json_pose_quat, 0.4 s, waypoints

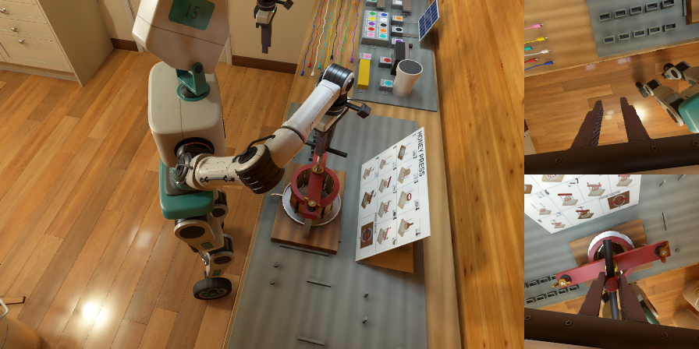R 426 -219 357, 0 0 -100, -75 -66 0, 26. L 361 361 317, 0 1 -100, -43 -90 -1, 34. Base. Camera 131 -867 1178, 10 58 -81, 99 -17 0
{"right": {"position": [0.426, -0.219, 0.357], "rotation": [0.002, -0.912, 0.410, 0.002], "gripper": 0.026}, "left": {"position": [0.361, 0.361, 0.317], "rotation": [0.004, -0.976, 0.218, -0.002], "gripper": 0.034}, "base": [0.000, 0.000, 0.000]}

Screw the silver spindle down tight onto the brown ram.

{"right": {"position": [0.426, -0.219, 0.359], "rotation": [0.001, -0.891, 0.455, 0.002], "gripper": 0.044}}
